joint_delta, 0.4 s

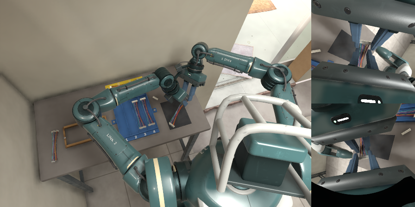R joints 92 12 -93 71 -51 91 -59, 422 26 931, -52 27 -81, 79 52 -34, 29. L joints 99 39 -99 110 110 -62 10, 403 47 918, -8 -43 -90, -82 -49 31, 21. Torso joints 320. Base. Camera -48 243 1812, 46 -8 -89, -15 -99 1

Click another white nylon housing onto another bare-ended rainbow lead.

R500499500498500501498471 L500500500500500500501515 B500500500
